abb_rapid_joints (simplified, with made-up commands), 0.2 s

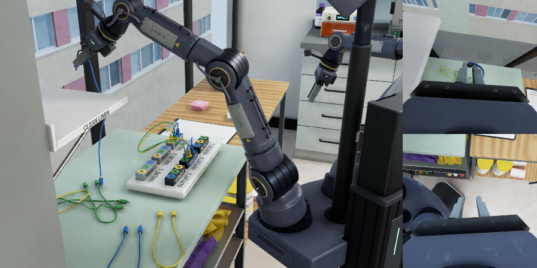R joints -22 -18 -15 113 -11 70 -38, 332 -238 212, 26 26 -93, 71 -71 0, 30. L joints -1 13 -27 43 -18 69 6, 506 566 438, 58 46 -67, 62 -78 0, 12. Torso joints 412. Base. Camera -786 1046 788, 75 -53 -40, -58 -82 -1
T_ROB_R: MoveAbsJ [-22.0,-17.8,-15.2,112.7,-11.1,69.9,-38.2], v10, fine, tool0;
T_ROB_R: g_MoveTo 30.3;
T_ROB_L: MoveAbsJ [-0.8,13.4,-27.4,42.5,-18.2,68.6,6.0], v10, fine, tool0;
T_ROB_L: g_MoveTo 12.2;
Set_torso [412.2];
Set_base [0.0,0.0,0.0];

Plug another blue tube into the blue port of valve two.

T_ROB_L: MoveAbsJ [-0.8,16.7,-27.1,38.3,-17.7,70.2,6.9], v150, fine, tool0;
T_ROB_L: g_MoveTo 0.1;
Set_base [-0.1,0.1,0.0];
